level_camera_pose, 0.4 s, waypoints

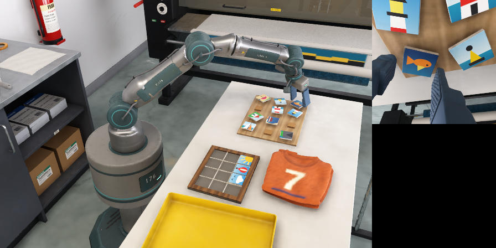R 448 871 1408, 21 92 32, -62 -12 77, 55. Base. Camera 915, -2 58 82, 100 4 0
R612718602521592532438488577055 B500500500

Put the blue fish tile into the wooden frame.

R613721602522592531437489577043
